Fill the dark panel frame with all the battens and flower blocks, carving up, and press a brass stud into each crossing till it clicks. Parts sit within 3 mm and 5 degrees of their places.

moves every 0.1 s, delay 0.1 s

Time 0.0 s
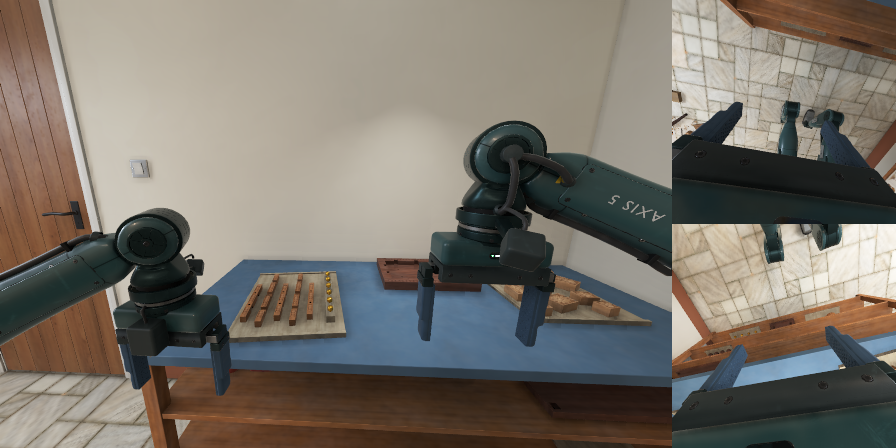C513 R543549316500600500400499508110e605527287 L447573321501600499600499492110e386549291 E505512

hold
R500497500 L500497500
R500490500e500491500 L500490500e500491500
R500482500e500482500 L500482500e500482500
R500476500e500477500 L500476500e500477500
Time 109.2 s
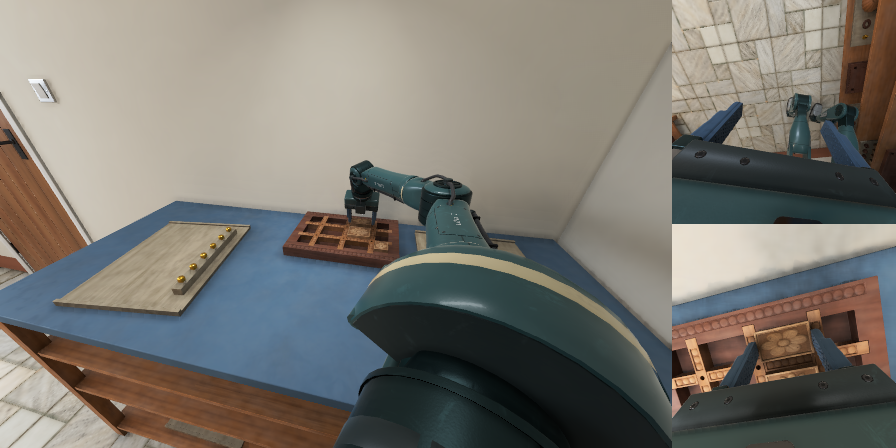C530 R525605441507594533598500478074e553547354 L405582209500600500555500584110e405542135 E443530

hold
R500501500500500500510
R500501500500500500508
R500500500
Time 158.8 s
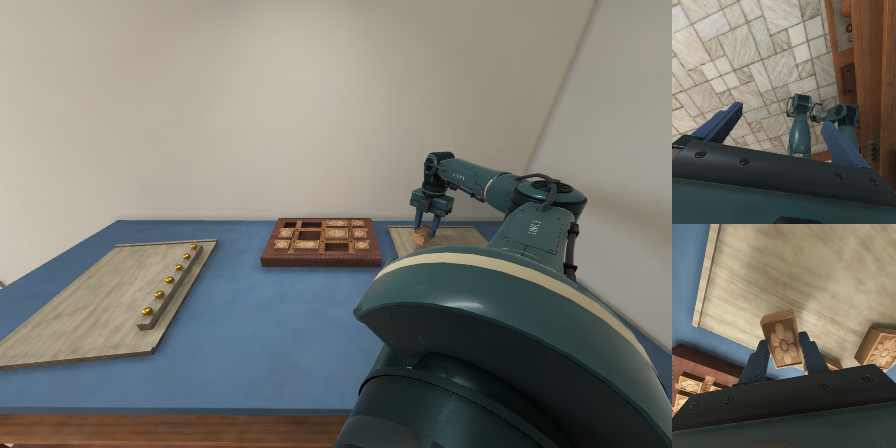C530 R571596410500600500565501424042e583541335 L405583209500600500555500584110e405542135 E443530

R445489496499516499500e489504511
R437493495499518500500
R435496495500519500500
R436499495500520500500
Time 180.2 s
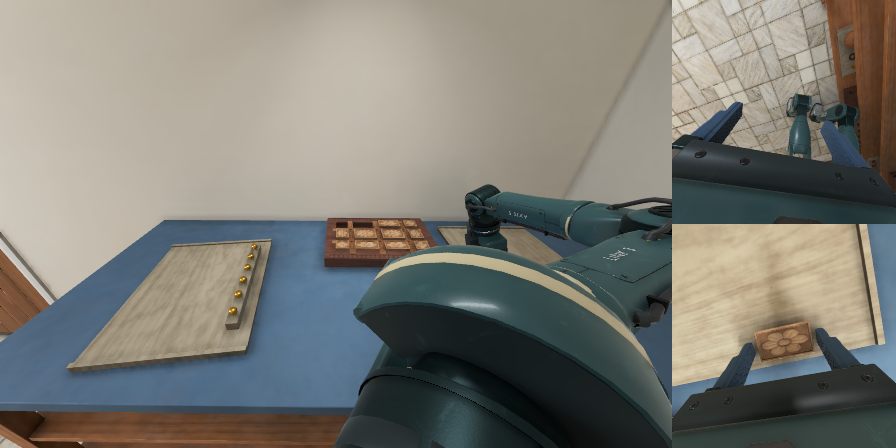C530 R609608380534594499497500400085e600539308 L405584209500600500555500584110e405542135 E443530

hold
hold
hold
hold
R500491500
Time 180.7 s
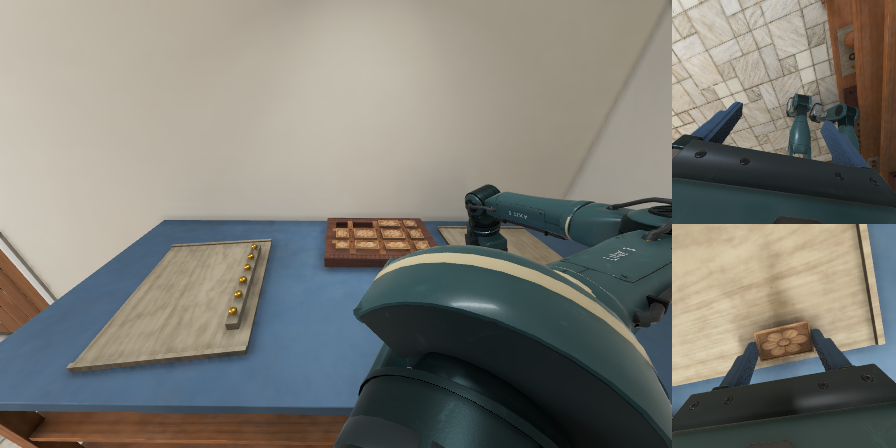C530 R609608380534594499497500400074e600539308 L405584209500600500555500584110e405542135 E443530

R500482500e501498497
R500474500e501497497
R499472501
R491479507500495500500
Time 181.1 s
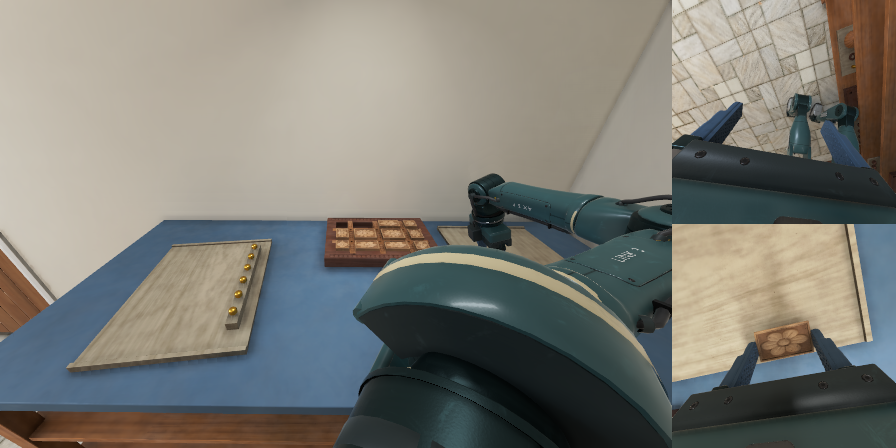C530 R608600380534594499497500400074e600538307 L405583209500600500555500584110e405542135 E443530

R481488515500489500500
R468494525500481500500
R457496533500475500500e490503523
R450497537500472500500e487506528
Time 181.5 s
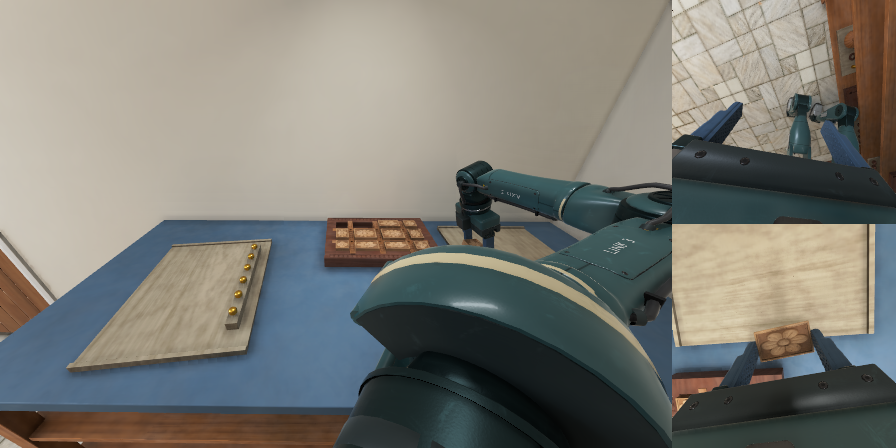C530 R598595388534594506517500402074e599535311 L405583209500600500555500584110e405542135 E443530

R448498539500471500500e484505530
R447499539500470500500e482505530
R447499539501470500500
R447499539501471501500
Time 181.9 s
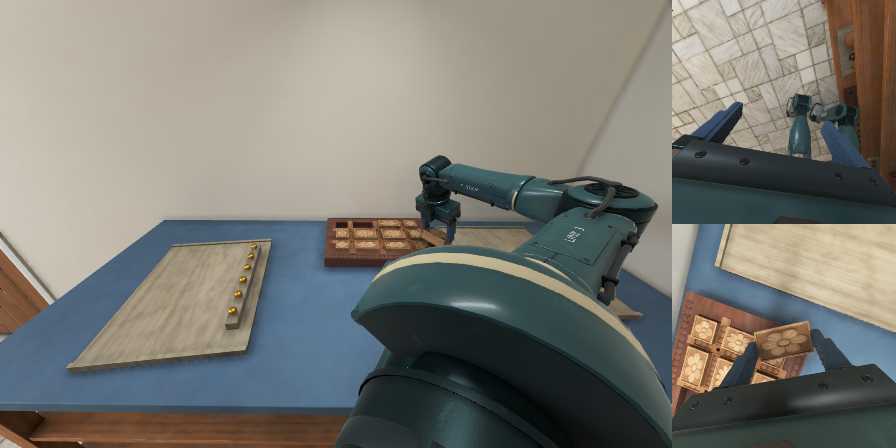C530 R576594405528594519557499418074e592538324 L405583209500600500555500584110e405542135 E443530

R447500538500471501500
R446500538500470501500
R446500538501470500500
R447501537501471500500
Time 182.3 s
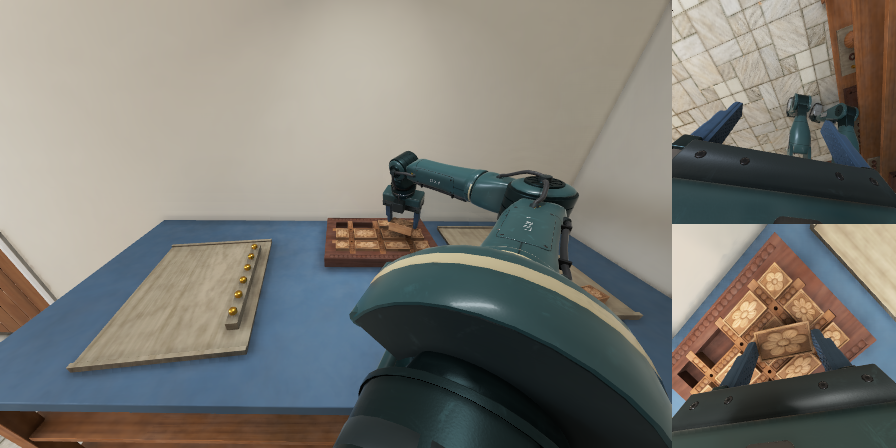C530 R553594422517594529587500451074e581540337 L405584209500600500555500584110e405542135 E443530

R449501536501472500500
R455502532501475501500
R463502526501479501500
R475503518500486500500
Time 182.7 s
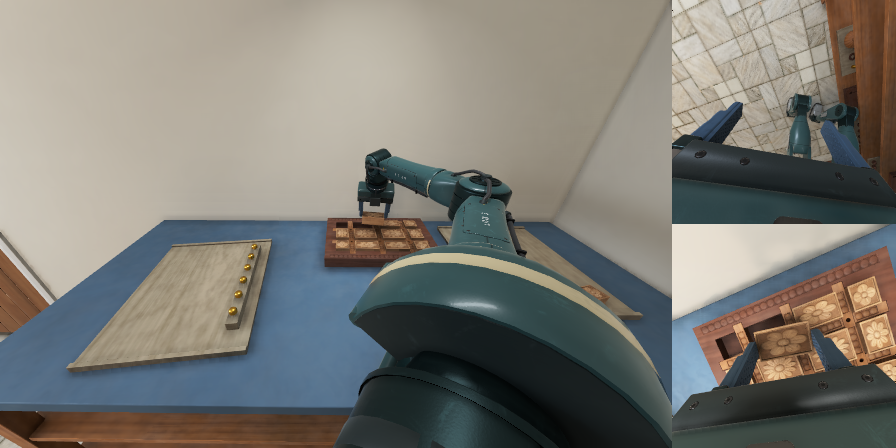C530 R533595436504594534599500488074e566543348 L405584209500600500555500584110e405542135 E443530

R484504511500492500500
R493505505501496500500
R499506501
R501506500
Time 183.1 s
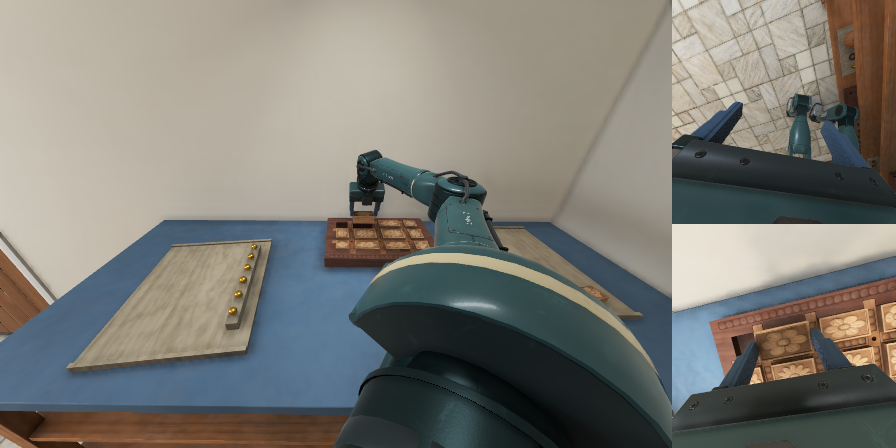C530 R526597440500594534600500499074e558545352 L405584209500600500555500584110e405542135 E443530

R500505500
hold
hold
hold
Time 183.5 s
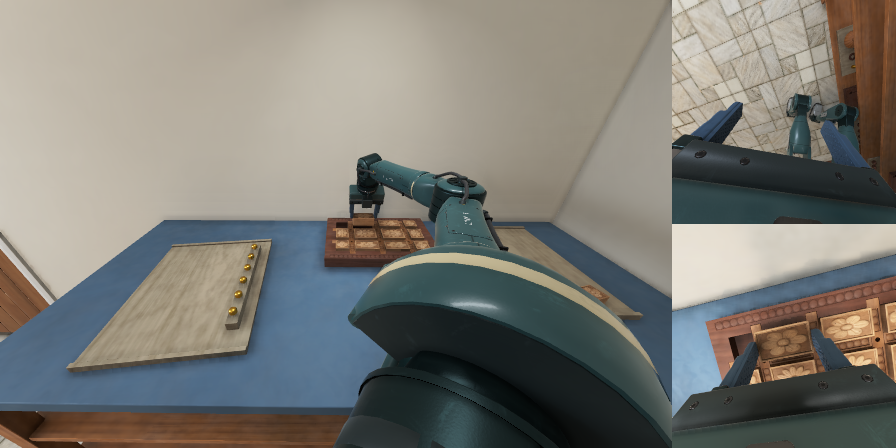C530 R526599440500594534600500499074e558545352 L405584209500600500555500584110e405542135 E443530

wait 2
R501504499
R501509499
R501511499
R501512500
R501512500
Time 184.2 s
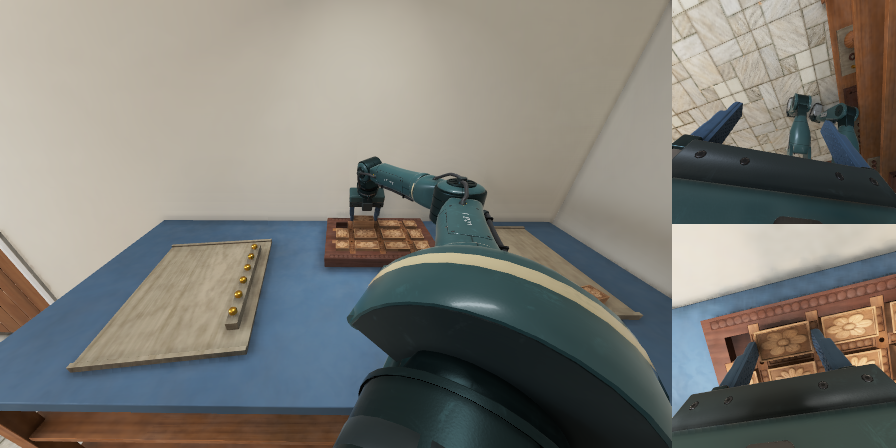C530 R527602440500594534600500499074e558546352 L405584209500600500555500584110e405542135 E443530

R500513500
hold
R499502500
hold
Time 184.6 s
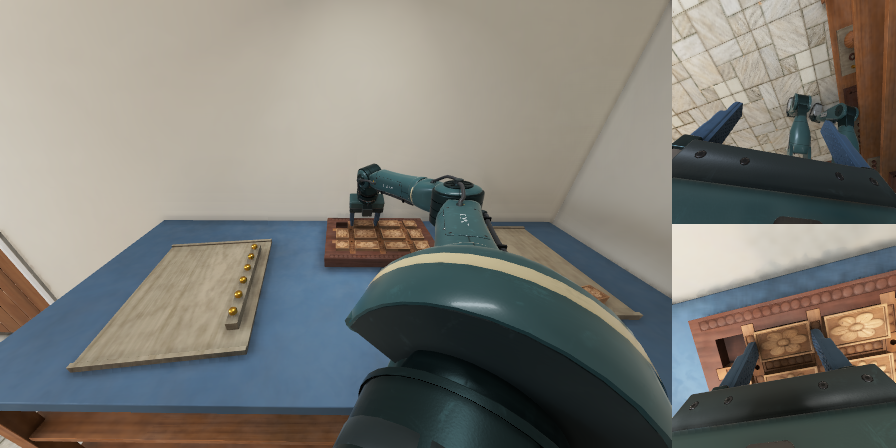C530 R527606440500594534600500499074e558547352 L405584209500600500555500584110e405542135 E443530

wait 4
R499501500
hold
hold
R500501500499500501510
R500501500499500501508
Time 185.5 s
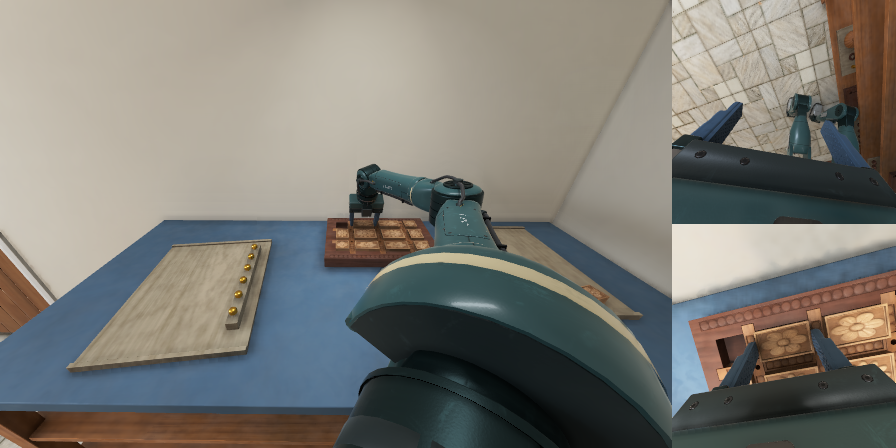C530 R527606440501594534600500499075e558547352 L405584209500600500555500584110e405542135 E443530

R500500501
hold
R500494500
R501484500
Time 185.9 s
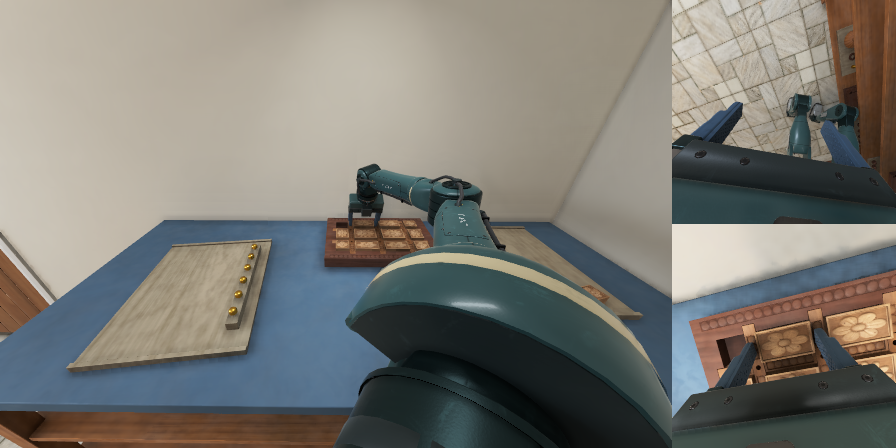C530 R527606440500594534600501499082e557547353 L405584209500600500555500584110e405542135 E443530

R506480496
R515485490
R530491482500499500471
R544494474500497500500
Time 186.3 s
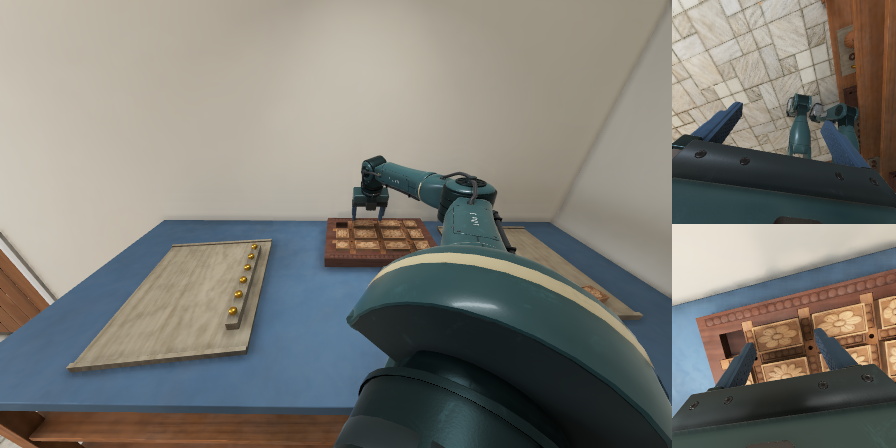C530 R531600437500594534600501499082e561545351 L405584209500600500555500584110e405542135 E443530

R553495468500497500500e550488467
R556496465500497500500e548492461
R555498464499497500500
R556498465499496500500
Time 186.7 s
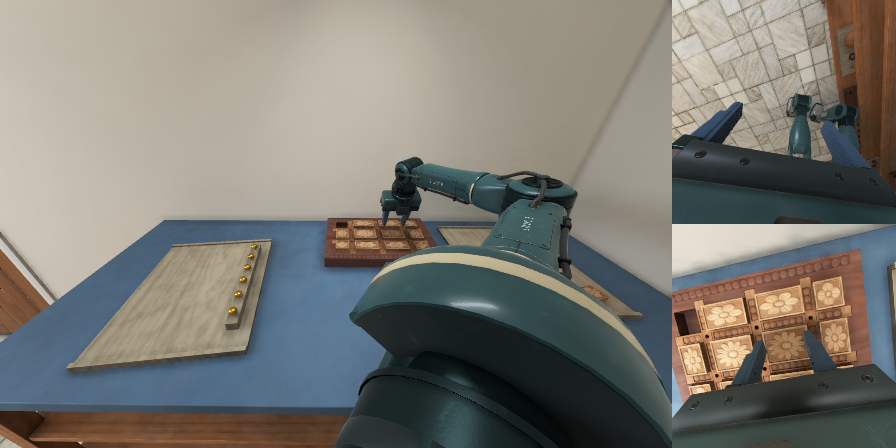C530 R550598425499594535600500503053e581540337 L405584209500600500555500584110e405542135 E443530

R556498465500496500500
R556499465500497500500e528496457
R556500465499497500500e524500456
R556500466499497500500e520504458
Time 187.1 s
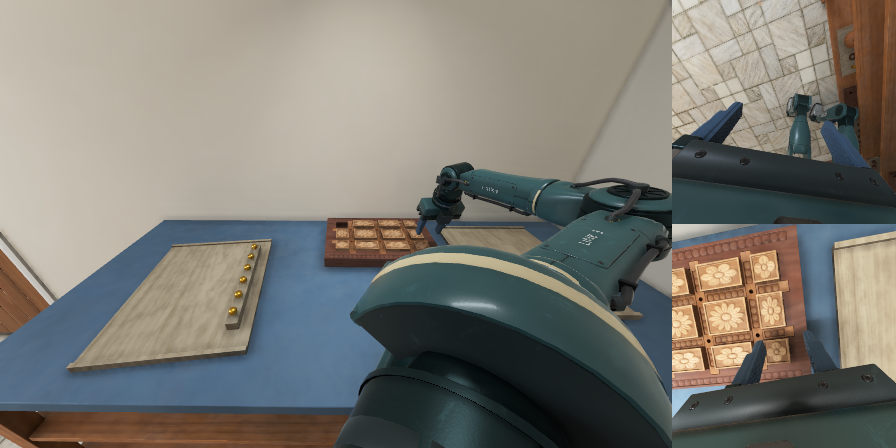C530 R577597408497594535600500509053e595537318 L405584209500600500555500584110e405542135 E443530

R556499466500497500500
R557500465500497500500
R556500465499497500500
R555500466499496500500e507508471
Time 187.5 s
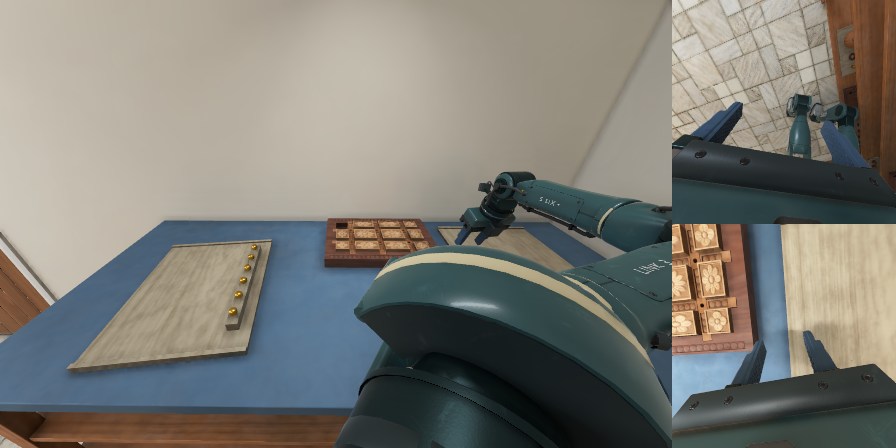C530 R601597393496594534599500513053e602538301 L405584209500600500555500584110e405542135 E443530

R556500466500496500500e505510472
R556501466500497500500e504511478
R556500466500497500500
R556501466500497500500
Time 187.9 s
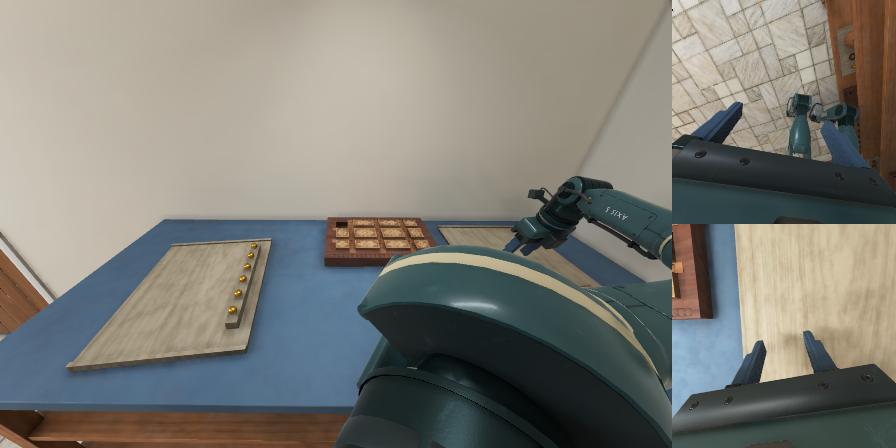C530 R625597378494594534598500518053e605541289 L405583209500600500555500584110e405543135 E443530

R556503466500497500500
R554502467500497500500
R549503471500497500500
R541503476500497499500
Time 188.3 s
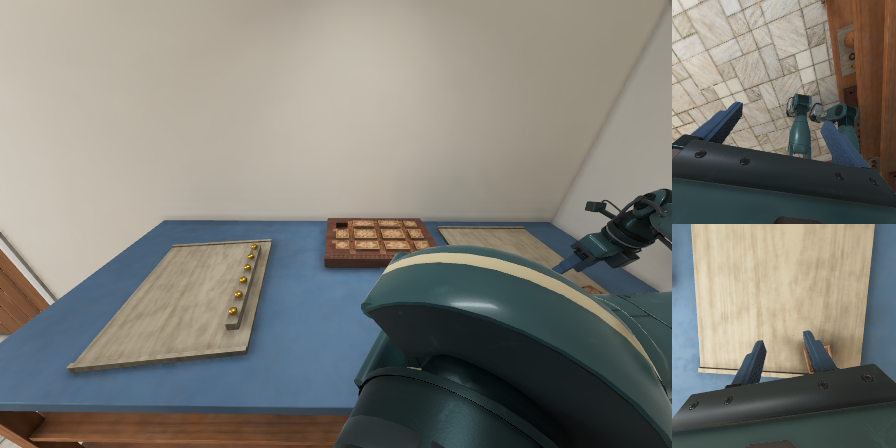C530 R649598363492594533597501523053e605544286 L405584209500600500555500584110e405542135 E443530

R529504483
R517506490
R508505496
hold
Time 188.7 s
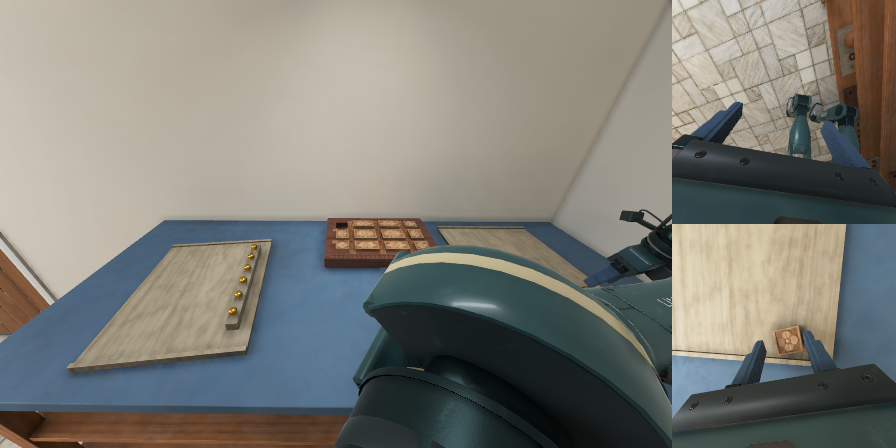C530 R660600357491594533597500525053e604546293 L405584209500600500555500584110e405542135 E443530

hold
R500500500
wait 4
R501500500
hold
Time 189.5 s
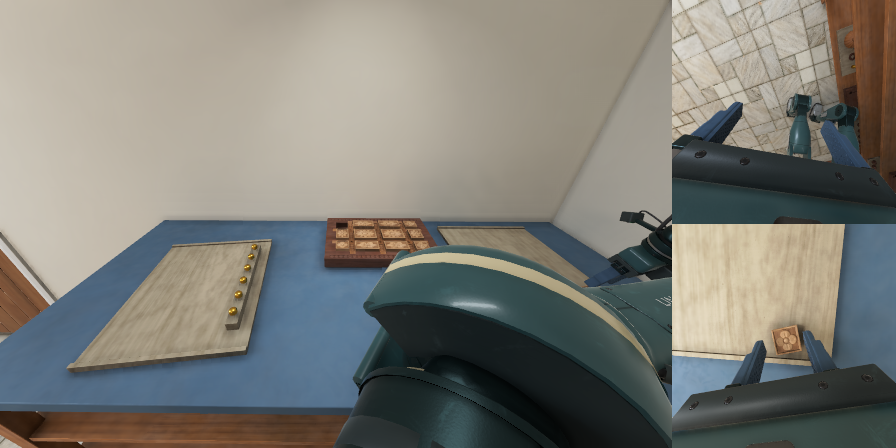C530 R660600357492594533597500525053e604546293 L405584209500600500555500584110e405542135 E443530

hold
hold
R501510499
R502519498
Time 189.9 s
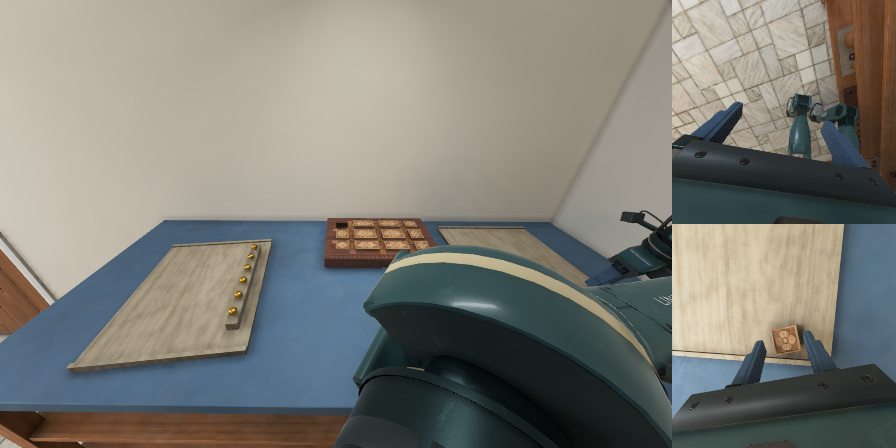C530 R660600357492594533597500525053e604546293 L405584209500600500555500584110e405542135 E443530

R502521498
R501516499
R500509500
hold
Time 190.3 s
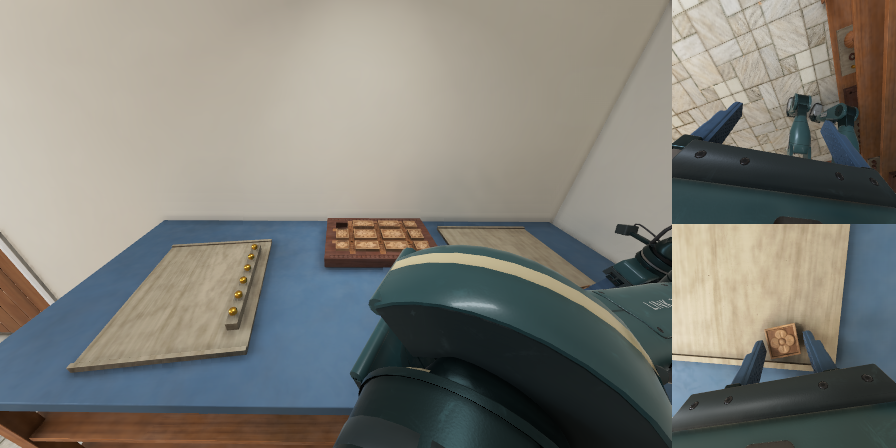C530 R661608356492594533597500525053e604550295 L405584209500600500555500584110e405542135 E443530

hold
R500500500500501500480
hold
hold
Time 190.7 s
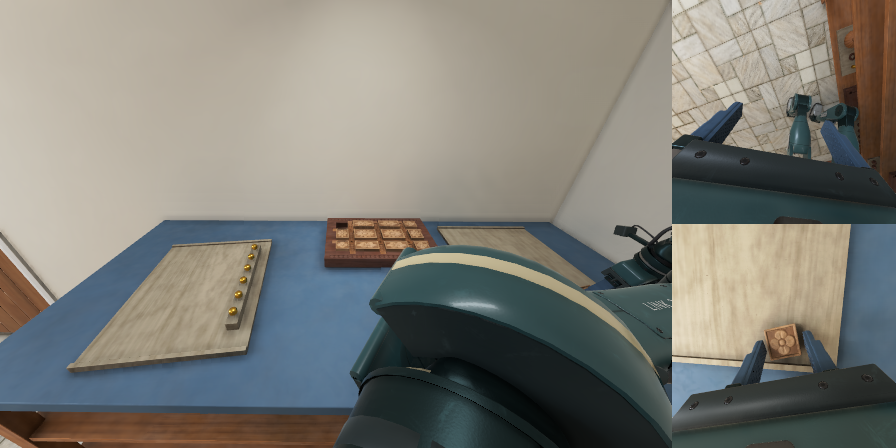C530 R661609356492594533597500524048e604550295 L405584209500600500555500584110e405542135 E443530

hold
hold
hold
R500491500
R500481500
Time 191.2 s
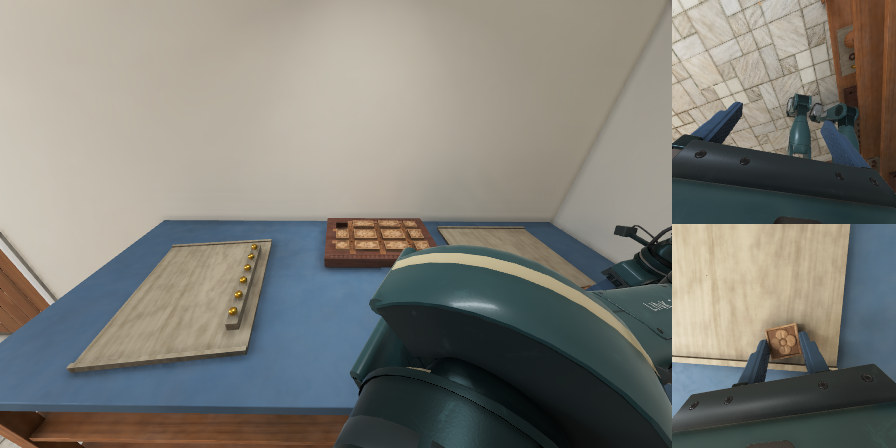C530 R661608356492594533597500524042e603550294 L405584209500600500555500584110e405542135 E443530

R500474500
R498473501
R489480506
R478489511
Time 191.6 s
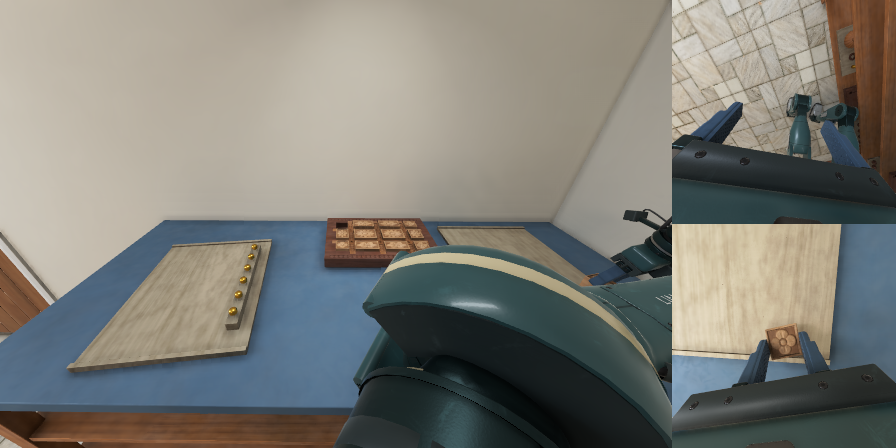C530 R660598356492594533597500524042e604545293 L405584209500600500555500584110e405542135 E443530

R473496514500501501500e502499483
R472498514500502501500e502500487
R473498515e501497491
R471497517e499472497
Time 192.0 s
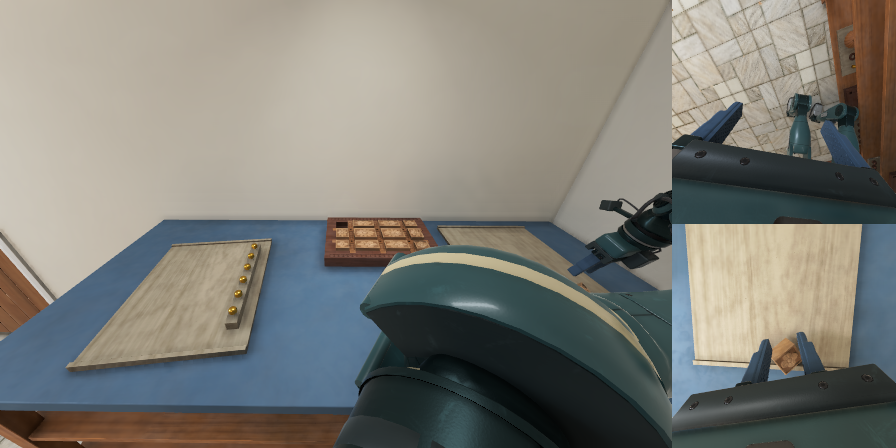C530 R649595363492594533598500522033e605543286 L405583209500600500555500584110e405542135 E443530

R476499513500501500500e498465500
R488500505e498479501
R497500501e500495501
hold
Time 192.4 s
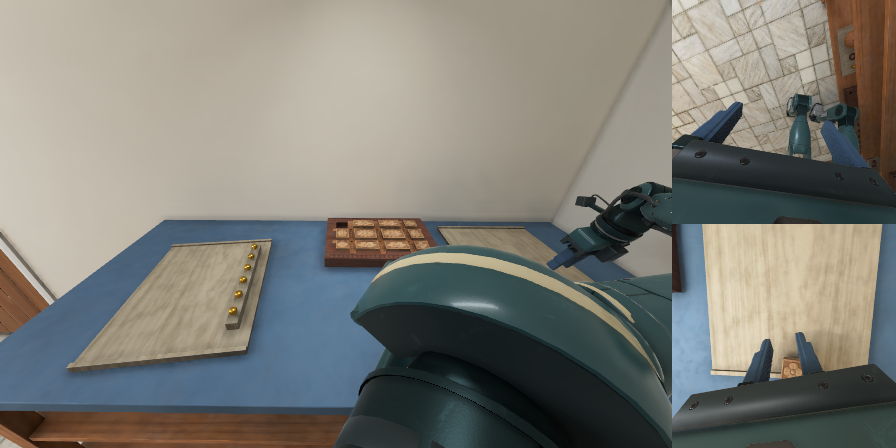C530 R641595367493594533598500521033e604533285 L405584209500600500555500584110e405542135 E443530

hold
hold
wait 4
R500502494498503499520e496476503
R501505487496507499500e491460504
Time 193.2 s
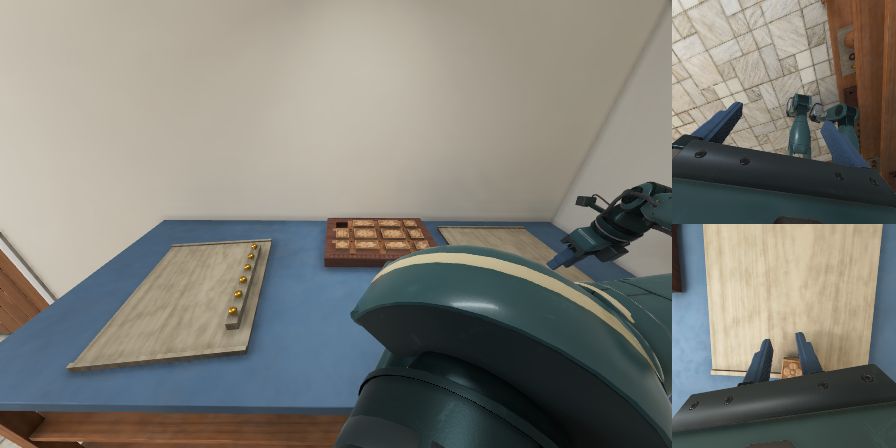C530 R641595367493594533598500521033e604533285 L405583209500600500555500584110e405542135 E443530

R504508478494512498500e488456507
R505510472493515498500e487462507
R505510470493515498500e489471505
R504509473493513498500e492481504
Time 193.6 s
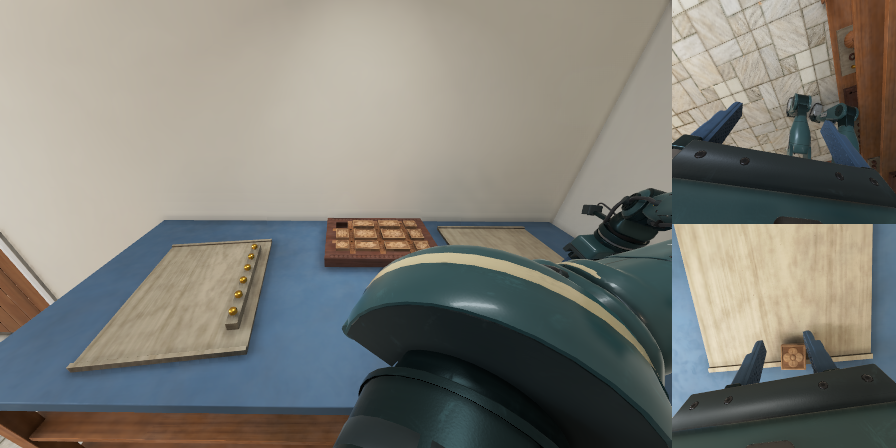C530 R643598358500596526600498506053e600516288 L405584209500600500555500584110e405542135 E443530

R503507481495509499500e494488505
R502505488497506500500e496492505
R501502494498503500500e498496503
hold
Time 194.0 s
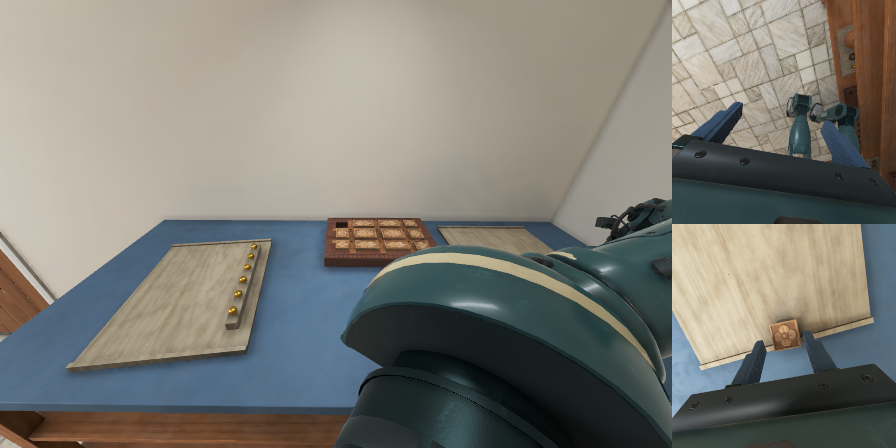C530 R644601350505598519600497491053e597510290 L405583209500600500555500584110e405542135 E443530

hold
hold
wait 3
R499500500
hold
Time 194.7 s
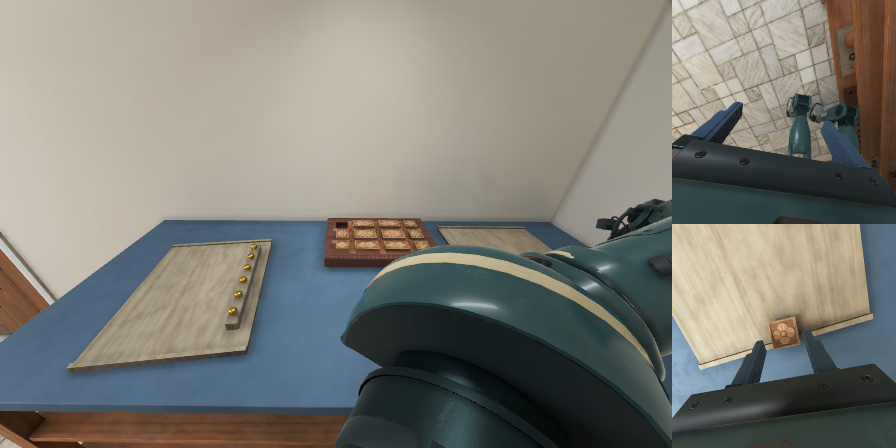C530 R644602349505598518599496490053e597510290 L405584209500600500555500584110e405542135 E443530

hold
hold
R501507501501500501500
R501514503
R501517504501500501500
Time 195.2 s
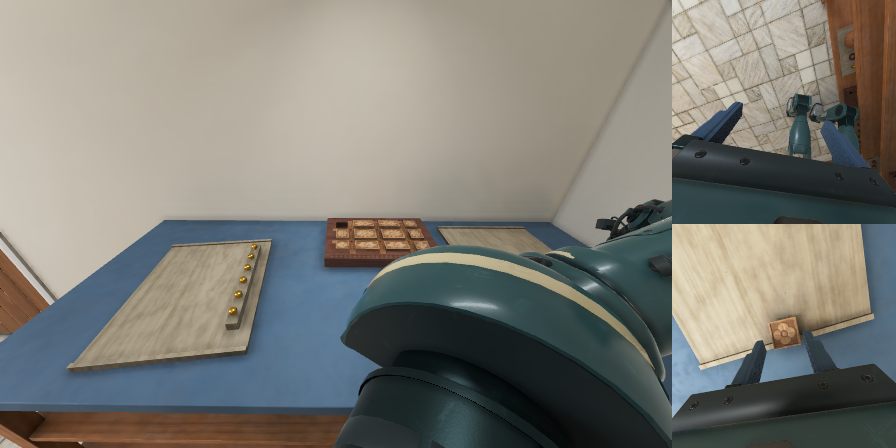C530 R644603349505598519599497490053e598511290 L405584209500600500555500584110e405542135 E443530

R500514504501500501500
R500507502501500501500
R500502500
hold
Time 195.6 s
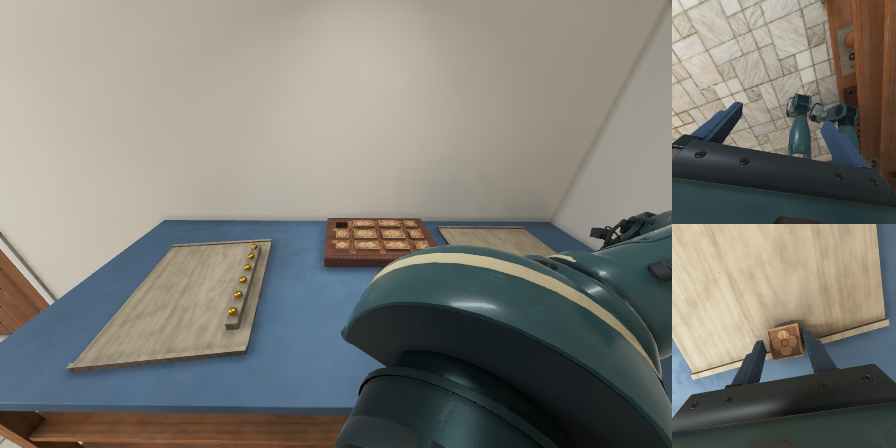C530 R644608351503598520600499490053e599515291 L405584209500600500555500584110e405542135 E443530

R500500500500500500480
hold
R500500500
hold
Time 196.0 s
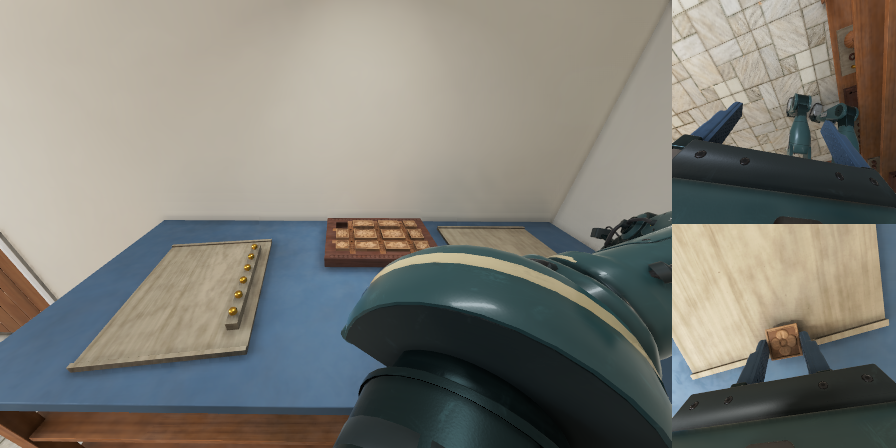C530 R644608351503598520600499490043e599515291 L405584209500600500555500584110e405542135 E443530

hold
hold
R500491500
R500481500
R500473500
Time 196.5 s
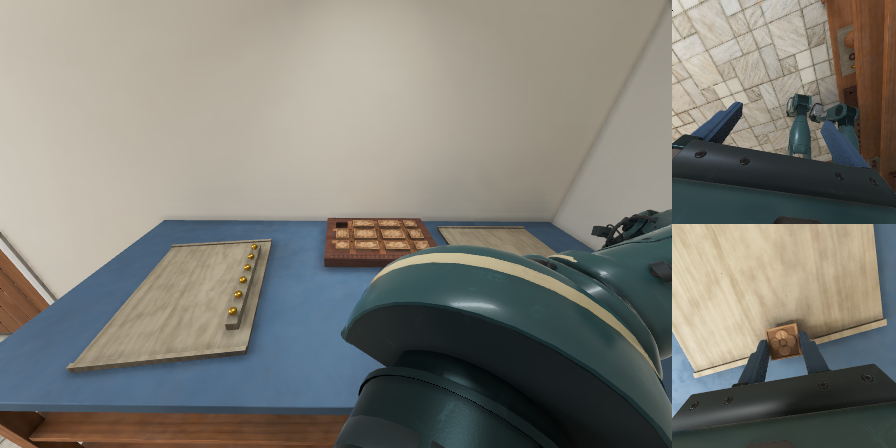C530 R644606351503598520600499490042e599515291 L405584209500600500555500584110e405542135 E443530

R497472501e492483500
R489480507e490482504
R477490515501500500500
R462496525501499500500
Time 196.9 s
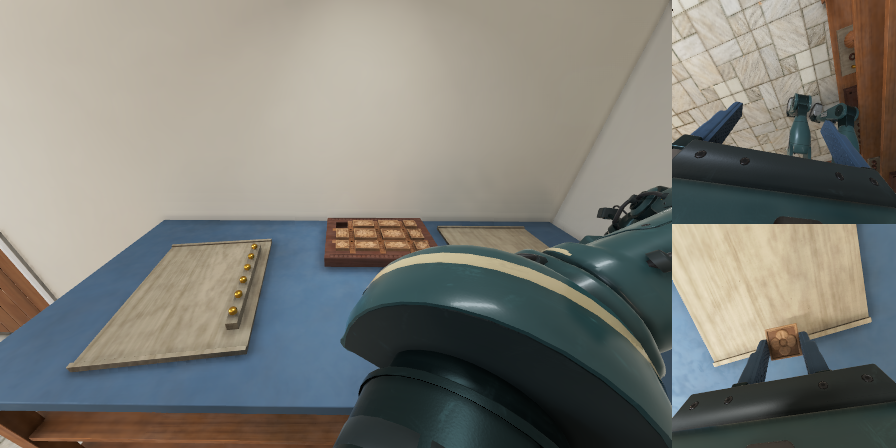C530 R641596353503598520600499490042e596507291 L405583209500600500555500584110e405542135 E443530

R451497532502499500500
R445498535502499500500
R444499535
R444499536501498501500
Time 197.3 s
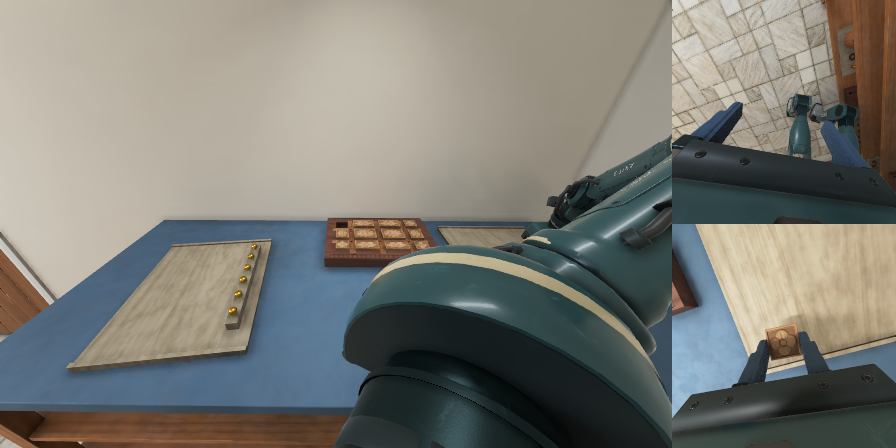C530 R620595366503597523600499491042e589499298 L405583209500600500555500584110e405542135 E443530

R444499536502498500500
R444499535502499500500
R443499535502499500500
R444499536502499500500
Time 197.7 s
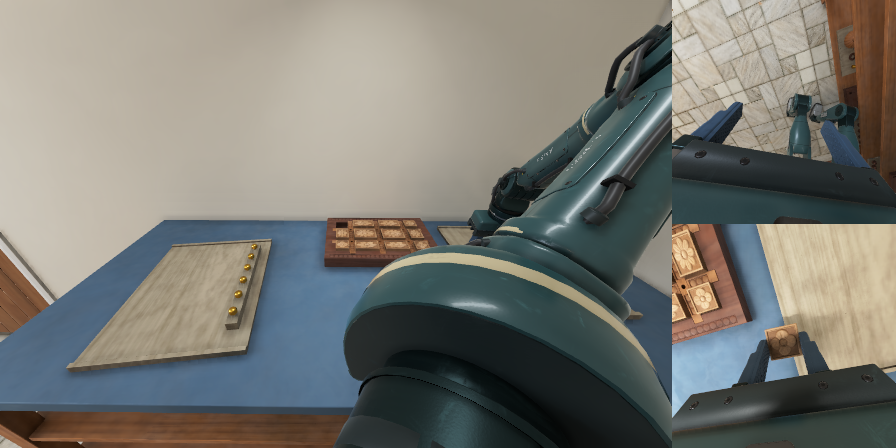C530 R596594382503597525600499493042e579493310 L405583209500600500555500584110e405542135 E443530

R444500536502499500500
R444500536502499501500
R444500536502498501500
R444500536502498500500
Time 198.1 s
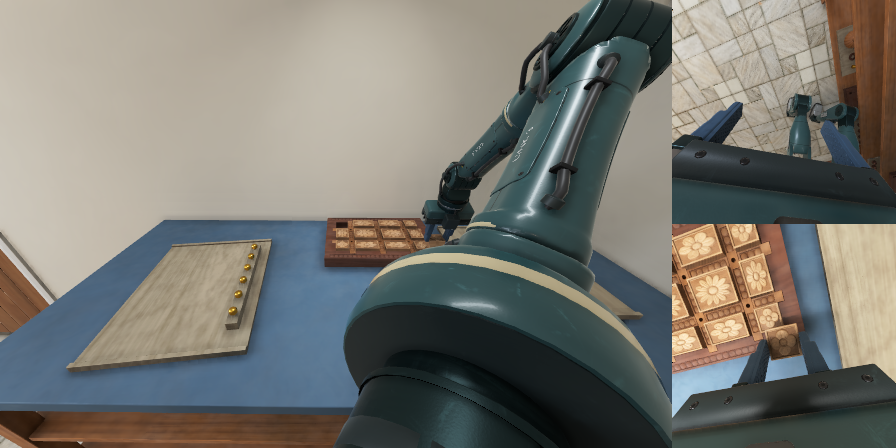C530 R572594398502596527600499494042e567492324 L405583209500600500555500584110e405542135 E443530

R444501536502499500500
R443501536502499500500
R443500535502499500500
R444500535502498500500
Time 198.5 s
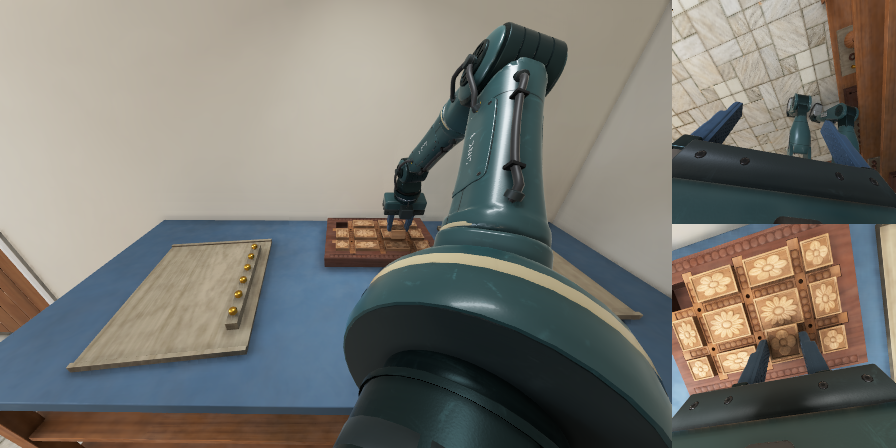C530 R548595413502596530600499496042e553495336 L405583209500600500555500584110e405542135 E443530

R443501536502498501500
R443502536502499501500
R444501535502499501500
R449501531502498500500
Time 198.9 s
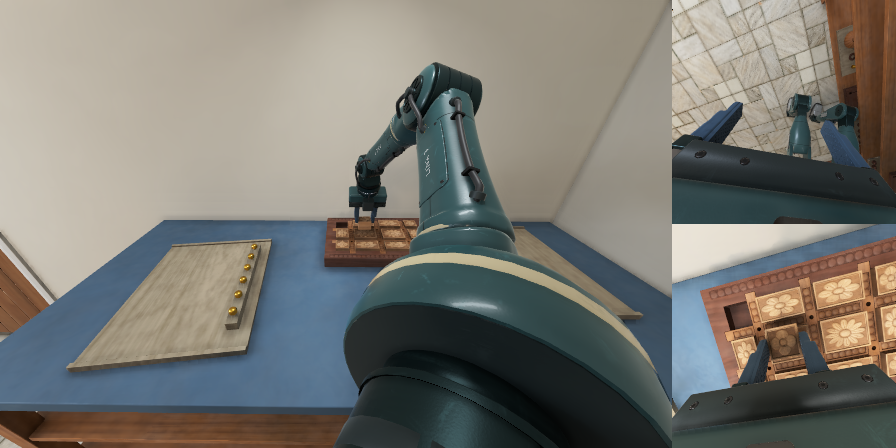C530 R524595429501595532600500497042e538503346 L405583209500600500555500584110e405542135 E443530

R457502527
R469503520502499500500
R480504513
R490504506
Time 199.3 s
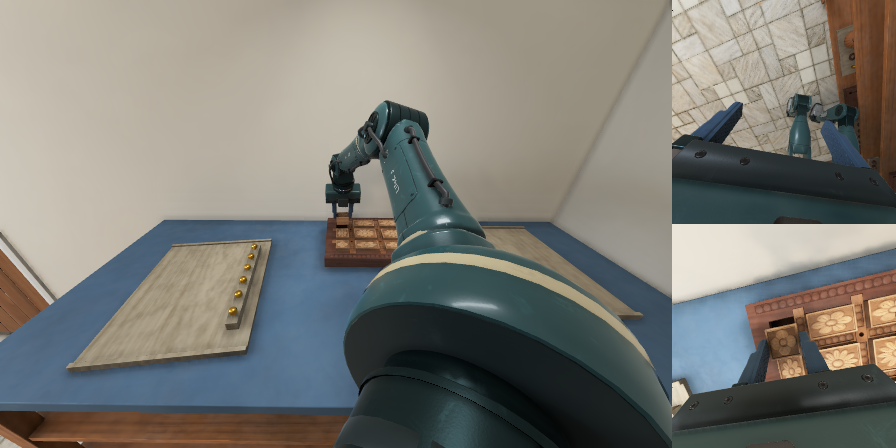C530 R509597439501594533600499498042e525515353 L405583209500600500555500584110e405542135 E443530

R497505502
R500505501
R501505500
hold
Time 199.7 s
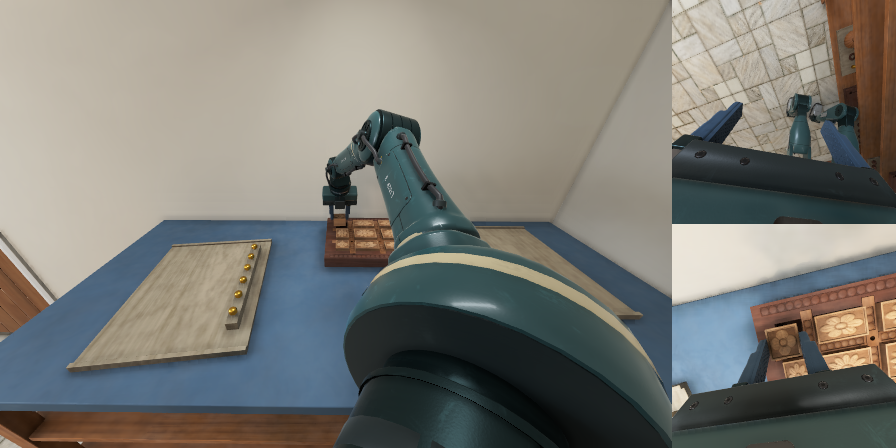C530 R507599440501594534600499499042e523518354 L405583209500600500555500584110e405542135 E443530

R500501500
hold
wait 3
Re510502500
Re517505502
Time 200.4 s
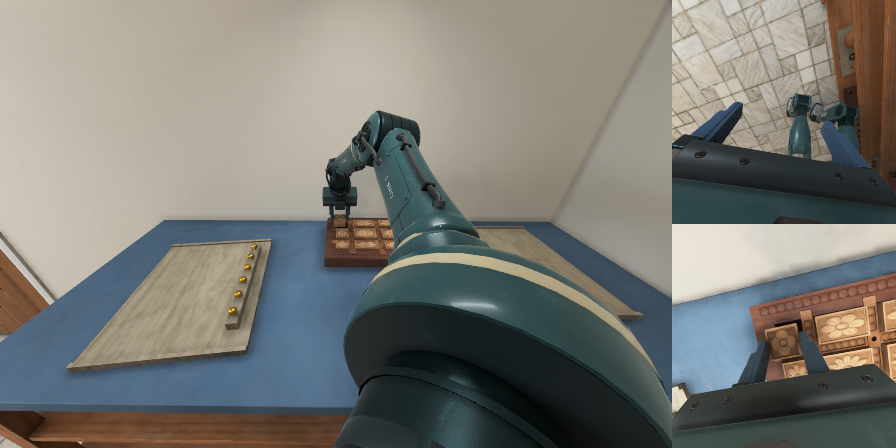C530 R507599440501594534600499499042e523518354 L405583209500600500555500584110e405542135 E443530

R500499500e518507503
Re516508502
Re516509502
R499500500e514510502
